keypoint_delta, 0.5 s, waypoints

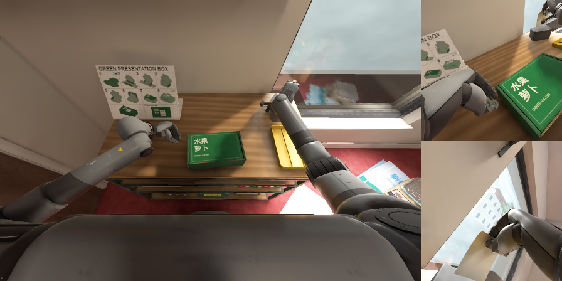R 428 509 658, 48 50 72, 30 -86 41, 0, tips 17 41 123, 24 53 124, 6 56 124, -13 49 121. L -159 549 347, 34 93 -11, -16 -6 -99, 3, tips 17 -37 124, 24 -56 125, 6 -56 125, -13 -57 121. Base. Head 0 58. Camera 1489, 0 85 53, 100 0 0

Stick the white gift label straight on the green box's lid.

R501482501498503498501496502t501508497i499495498m500499499r500500500 L524502532454506482444511473t500501500i500500500m500499500r500500500 E501500
